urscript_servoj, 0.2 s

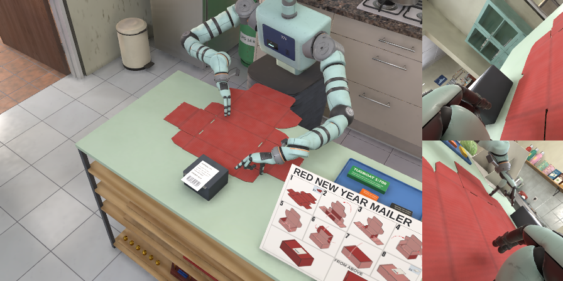R joints 73 41 -57 115 63 -67 54, 504 44 21, 14 19 -97, 59 77 24, 81, tips 16 -9 104, 18 89 104, 3 90 105. L joints 54 58 -17 66 116 -59 -31, 694 353 30, 33 -26 -91, -72 56 -41, 65, tips 15 15 102, 13 -88 104, 5 -37 63. Torso joints 142. Base. Camera 1415 921 1102, -48 -51 -71, -73 68 1
servoj([1.2794, 0.7118, -0.9956, 2.0026, 1.0990, -1.1766, 0.9451]) # right
rq_move(0) # right
set_thumb([0.016, -0.009, 0.104]) # right
set_index([0.018, 0.089, 0.104]) # right
set_middle([0.003, 0.090, 0.105]) # right
servoj([0.9347, 1.0112, -0.2926, 1.1519, 2.0160, -1.0343, -0.5335]) # left
rq_move(50) # left
set_thumb([0.015, 0.015, 0.102]) # left
set_index([0.013, -0.088, 0.104]) # left
set_middle([0.005, -0.037, 0.063]) # left
set_torso([0.142])
set_base([0.000, 0.000, 0.0000])

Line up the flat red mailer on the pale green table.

servoj([1.2250, 0.8204, -0.9569, 2.0446, 1.0955, -1.1405, 0.9334]) # right
set_thumb([0.010, -0.011, 0.103]) # right
servoj([0.9724, 0.9716, -0.3505, 1.1776, 2.0057, -1.0092, -0.5324]) # left
rq_move(99) # left
set_thumb([0.021, 0.007, 0.105]) # left
set_index([0.014, -0.089, 0.104]) # left
set_middle([0.005, -0.036, 0.062]) # left
set_torso([0.140])
set_base([0.000, 0.000, -0.0001])
